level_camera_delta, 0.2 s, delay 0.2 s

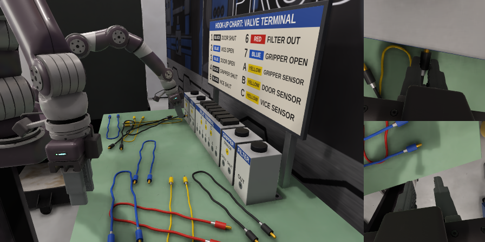R -194 283 374, 0 100 0, 7 0 -100, 30. L -13 395 1153, 31 95 8, 23 1 -97, 15. Base. Camera 448, 0 35 94, 100 1 0

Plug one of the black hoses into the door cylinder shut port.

R500500500500500500500 L517500503500500498485 B500500500
